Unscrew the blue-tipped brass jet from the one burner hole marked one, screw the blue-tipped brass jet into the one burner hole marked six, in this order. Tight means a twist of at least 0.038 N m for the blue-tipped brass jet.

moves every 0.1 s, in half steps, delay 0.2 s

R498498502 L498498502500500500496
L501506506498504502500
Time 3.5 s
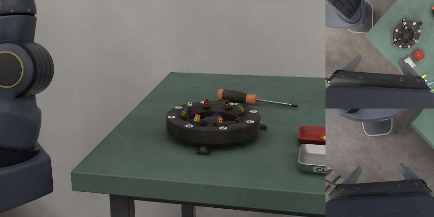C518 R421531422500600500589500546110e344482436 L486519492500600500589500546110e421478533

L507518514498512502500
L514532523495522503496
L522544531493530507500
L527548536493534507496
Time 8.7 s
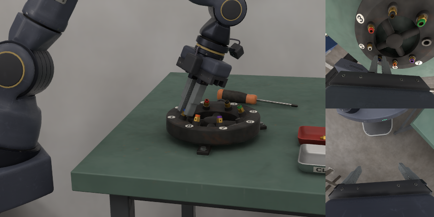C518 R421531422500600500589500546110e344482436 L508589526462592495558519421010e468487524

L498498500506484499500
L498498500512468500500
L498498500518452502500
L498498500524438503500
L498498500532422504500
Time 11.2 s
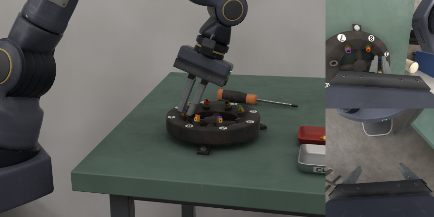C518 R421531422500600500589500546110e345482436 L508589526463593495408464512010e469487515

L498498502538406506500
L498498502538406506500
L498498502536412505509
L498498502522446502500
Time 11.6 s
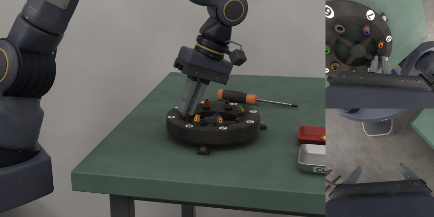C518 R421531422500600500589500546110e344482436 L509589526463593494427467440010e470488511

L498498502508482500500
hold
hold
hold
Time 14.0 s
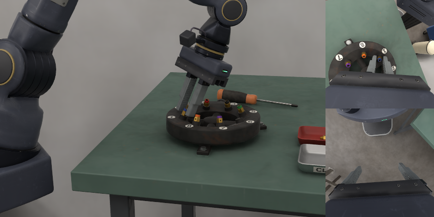C518 R421531422500600500589500546110e345482436 L508589526463593495451485586019e469487519

L498498502460598494500
L498498502460598494500
L498498502461596492500
L498498502461600492500
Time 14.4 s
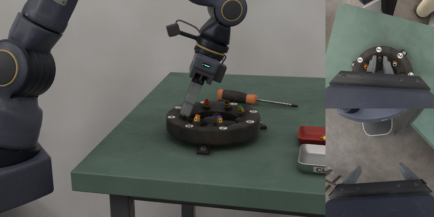C518 R421531422500600500589500546110e345482436 L508589526463593495522515596019e469487520

L496498501462598494500
L496498499462596494500
L498498500460596494500
L498498502460598494500
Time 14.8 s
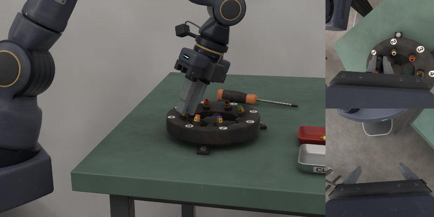C518 R421531422500600500589500546110e344482436 L508589526463593495580535548019e468487522

L498498502460600494500
L498498502460600494500
L498498502460598494496
L498498500460596494500
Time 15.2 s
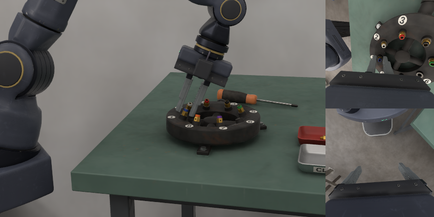C518 R421531422500600500589500546110e344482436 L508589526463593495589534469019e468487524

L498498500462590494500
L498498502476556495500
L498498502492518498496
hold
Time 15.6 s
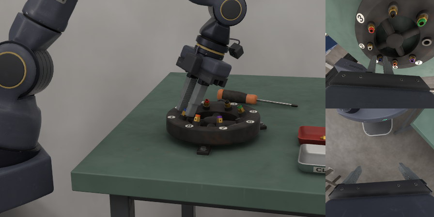C518 R421531422500600500589500546110e344482436 L508589526462593494548514414015e468487525

L496500501500500500497
hold
hold
L496498501518458502500
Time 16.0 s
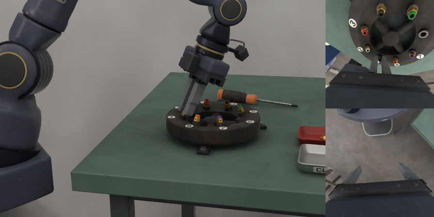C518 R421531422500600500589500546110e344482436 L508589526463593494545513412010e468487525

L496498501534416505500
L496498501538404506500
L496498501540404506500
L496498501540402506500
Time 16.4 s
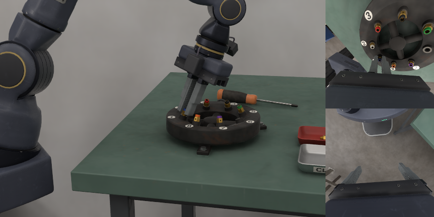C518 R421531422500600500589500546110e344482436 L508589526463593494580529448010e468487524

L496498501540402506500
L496498501537404507500
L496498501537404507500
L496498501540402506500
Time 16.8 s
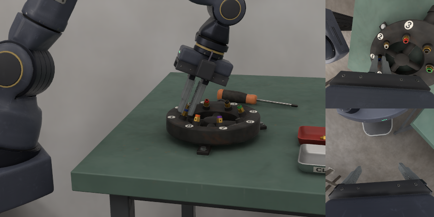C518 R421531422500600500589500546110e344482436 L508589526463593494589537525010e468487523

L496498501540402506500
L496498501540402506500
L496498501537404507500
L496498501537404507500
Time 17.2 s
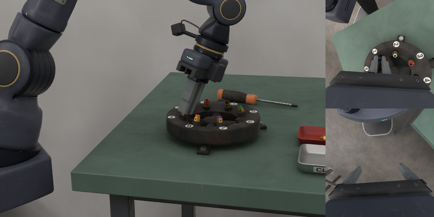C518 R421531422500600500589500546110e344482436 L508589526463593495543522587010e468487521

L496498501540402506500
L496498501540402506500
L496498501540402506500
L496498501539402508500
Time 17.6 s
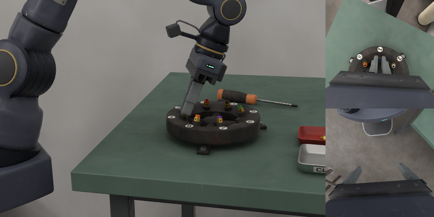C518 R421531422500600500589500546110e344482436 L508589526463593495471494596010e468487519

L496498501540400506500
L496498501540402506500
L496498501538404506500
L496498501540400506500
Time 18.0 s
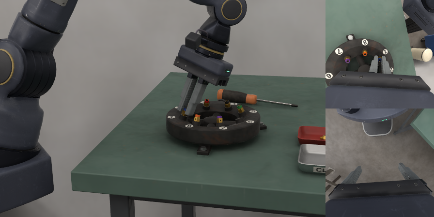C518 R421531422500600500589500546110e344482436 L508589526463593495416469546010e469487517

L496498501539402508500
L496498501539402508500
L496498501540402506500
L496498501540404506500
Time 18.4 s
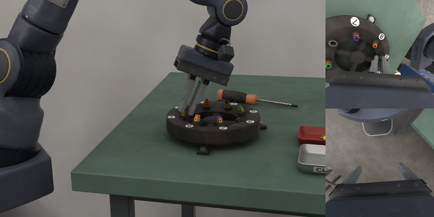C518 R421531422500600500589500546110e344482436 L508589526463593495413463467010e470487514

L496498501536410505509
L496498501524442503500
L496498501508480502500
hold
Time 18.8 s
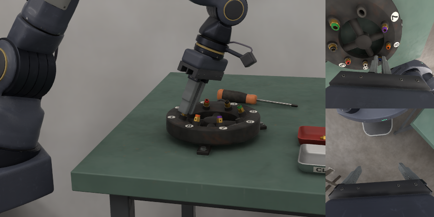C518 R421531422500600500589500546110e344482436 L509589526463593495451476416010e470487511

hold
hold
hold
hold
L498500502484542497500
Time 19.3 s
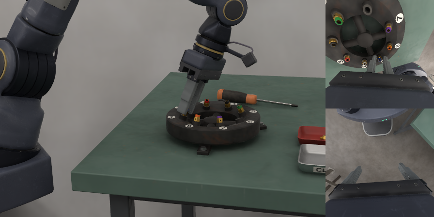C518 R421531422500600500589500546110e344482436 L508589526463593495453476415019e470488510

L498500502466582495500
L498498500460596494500
L500498500460596494500
L498498500460598494500
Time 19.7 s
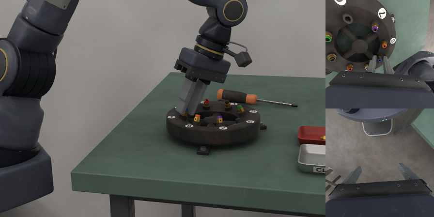C518 R421531422500600500589500546110e344482436 L508589526463593495419464454019e470487513

L498498502463596493500
L498498502461598492500
L498498502460598494500
L498498502460600494500
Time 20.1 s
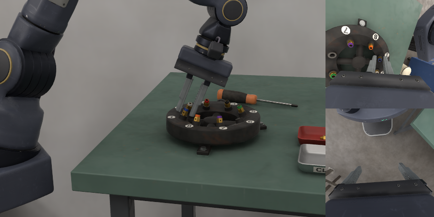C518 R421531422500600500589500546110e344482436 L508589526463593495411466531019e469487517

L498498500460598494500
L496498499460596494500
L496498501462596494500
L498498502462596494500
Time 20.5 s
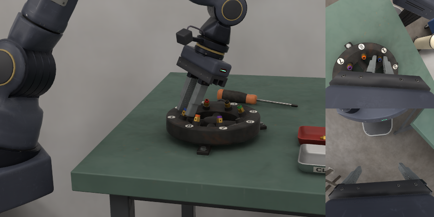C518 R421531422500600500589500546110e345482436 L508589526463593494459489591019e469487519

L498498500460598494500
L498498502460598494500
L498498502460598494500
L498498502460598494500
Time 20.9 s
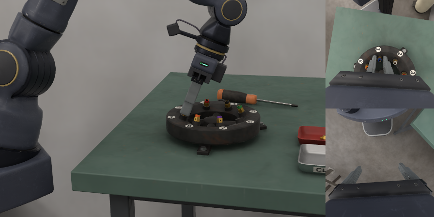C518 R421531422500600500589500546110e345482436 L508589526463593495532518593019e469487521

L498498502460600494500
L496498501461596492500
L496498499461596492500
L498498500462596494500
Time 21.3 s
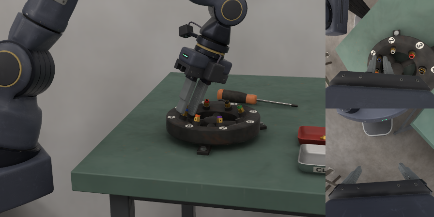C518 R421531422500600500589500546110e344482436 L508589526463593494585536538019e468487522

L498498502462596494500
L498498502460596494500
L498498502460600494496
L498498500460598494500
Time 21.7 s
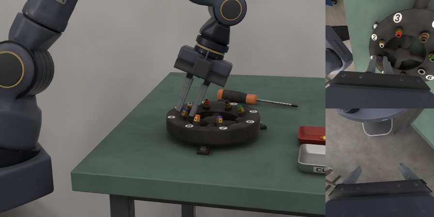C518 R421531422500600500589500546110e345482436 L508589526463593494586532461019e468487524

L498498500464590495500
L498498502476558495500
hold
L496498499498502500496
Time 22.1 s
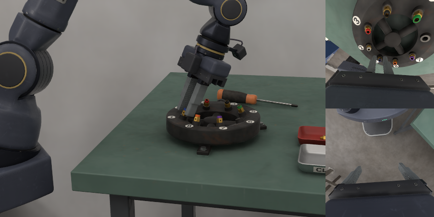C518 R421531422500600500589500546110e344482436 L509589526463593495546514412015e468487525

hold
L498498502500500500497
hold
hold
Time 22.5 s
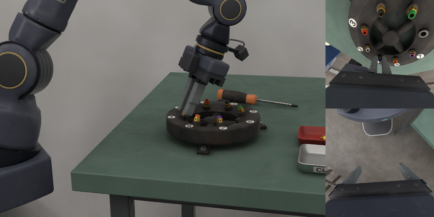C518 R421531422500600500589500546110e344482436 L508589526462593495545513412010e468487525

hold
L498498502516458501497
L498498502534416505500
L498498502540404506500
L498498502540402506500
L498498502540400506500
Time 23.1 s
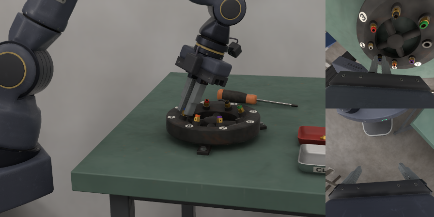C518 R421531422500600500589500546110e345482436 L508589526463593494575527439010e468487524

L498498502540404506500
L498498502540404506500
L498498502540402506500
L498498502540400506500
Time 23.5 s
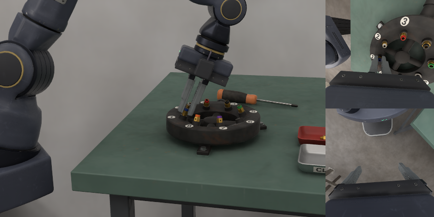C518 R421531422500600500589500546110e344482436 L508589526463593495592538514010e468487523

L498498502540402506500
L498498502540402506500
L498498502540400506500
L498498502540402506500
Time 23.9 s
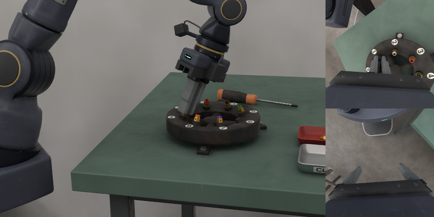C518 R421531422500600500589500546110e344482436 L509589526463593494552526581010e468487521

L498498502540404506500
L498498502540402506500
L498498502540400506500
L498498502538404506500
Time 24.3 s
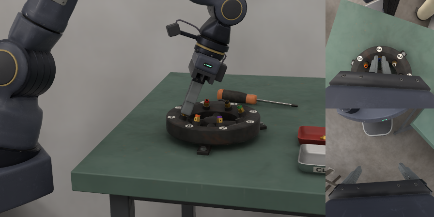C518 R421531422500600500589500546110e344482436 L509589526463593495480497598010e469487519

L498498502540402506500
L498498502540402506500
L498498502538404506500
L498498502540404506500
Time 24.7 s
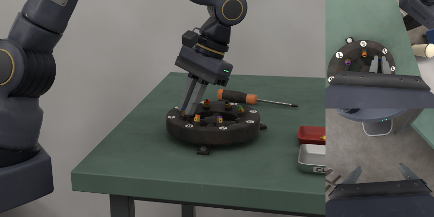C518 R421531422500600500589500546110e344482436 L509589526463593495421471554010e469487517

L498498502540402506500
L498498502540402506500
L498498502540404506500
L498498502540404504500
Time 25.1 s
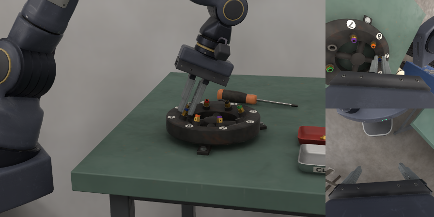C518 R421531422500600500589500546110e344482436 L508589526463593494410462476010e470487514

L498498502538408504510
L498498502522444502500
L498498502508480502500
hold
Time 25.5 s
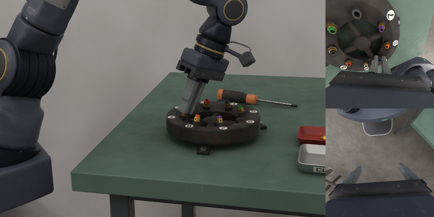C518 R421531422500600500589500546110e344482436 L508589526463593495450475417010e470488510

hold
hold
hold
hold
L498500500482542496500
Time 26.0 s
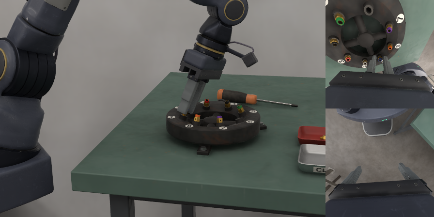C518 R421531422500600500589500546110e344482436 L508589527463593495453476415020e470488510

L498500500466584495500
L498498502460598494500
L498498502460598494500
L498498500460598494500
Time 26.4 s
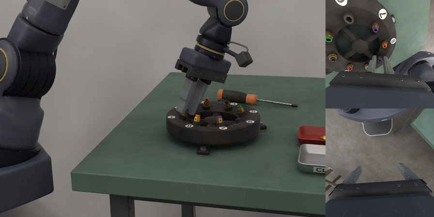C518 R421531422500600500589500546110e344482436 L509589527462593495419464454020e470487513

L498498500460598494500
L498498502460596494500
L498498502458600494500
L498498502461598492500
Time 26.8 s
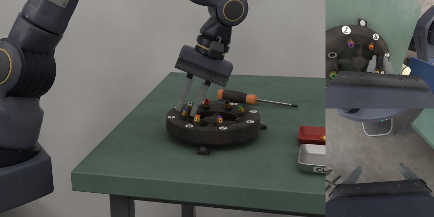C518 R421531422500600500589500546110e345482436 L509589526462593495412466532020e469487516

L496498499461598492500
L496498499462596494500
L498498502460600494500
L498498502460600494500
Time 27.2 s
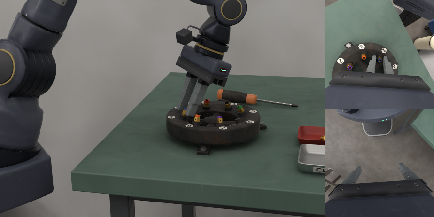C518 R421531422500600500589500546110e344482436 L508589526463593495458488590020e469487519

L498498502460600494500
L498498500460596494500
L498498500460596494500
L498498502460598494500
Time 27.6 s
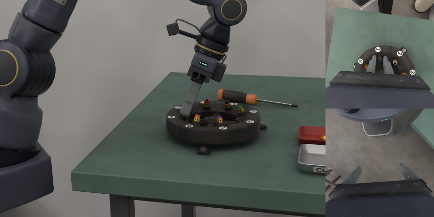C518 R421531422500600500589500546110e344482436 L509589526463593494532518593020e469487521

L496498501460600494500
L496498501460598494500
L498498502461596492500
L498498502461598492500
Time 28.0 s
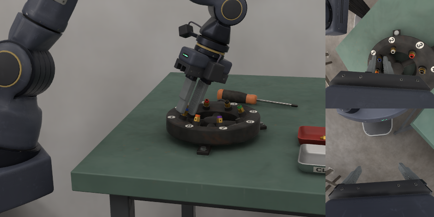C518 R421531422500600500589500546110e344482436 L508589526462593494584537539020e468487522

L498498500462598494500
L498498500462598494500
L498498502460598494496
L496498501460598494500
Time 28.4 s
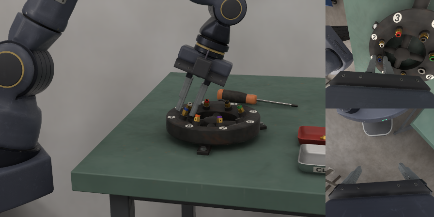C518 R421531422500600500589500546110e344482436 L509589526463593495586533461020e468487524

L498498502462592494500
L498498500476558495500
hold
L498498502498502500496
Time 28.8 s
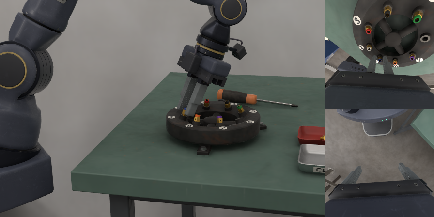C518 R421531422500600500589500546110e344482436 L509589526463593495546514412016e468487525

L498498502
L498498502500500500497
hold
L496498501500500500497
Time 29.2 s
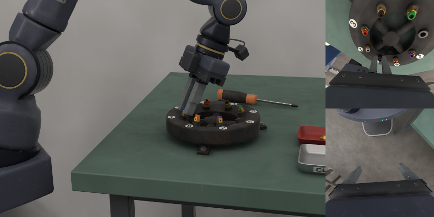C518 R421531422500600500589500546110e344482436 L509589526463593495545513412011e468487525

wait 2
L496498501518458502500
L496498501534416505500
L496498501538404506500
L496498501540400506500
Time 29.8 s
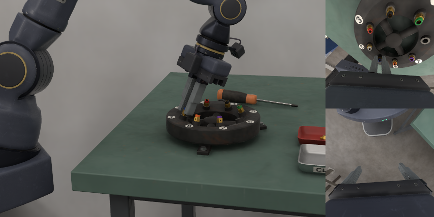C518 R421531422500600500589500546110e344482436 L509589526463593495569523431010e468487524

L496498501540400506500
L496498501539400508500
L496498501539404508500
L496498501540402506500
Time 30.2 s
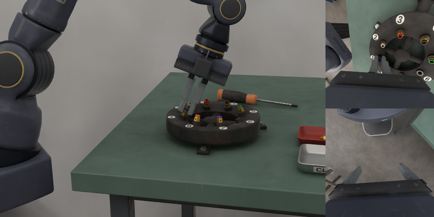C518 R421531422500600500589500546110e344482436 L509589526463593494593537505010e468487523

L496498501540402506500
L496498499540400506500
L496498499540400506500
L496498499538402506500
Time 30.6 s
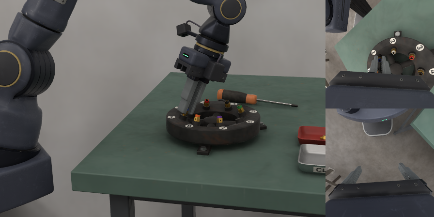C518 R421531422500600500589500546110e344482436 L508588526463593495559528576010e468487522

L498498502539404508500
L498498502539402508500
L498498500540400506500
L498498500540402504500
